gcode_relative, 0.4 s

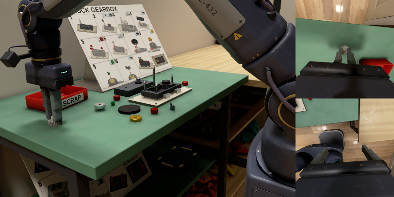R 266 -276 217, 0 0 -100, 0 -100 0, 110. L 550 347 26, 0 0 -100, 100 3 0, 15. Camera -22 703 263, 60 -74 -31, -78 -62 -3

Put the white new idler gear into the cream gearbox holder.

T2 G91 G1 X-7.7 Y-29.6 Z45.6 A0.0 B0.0 C0.0 S8.4
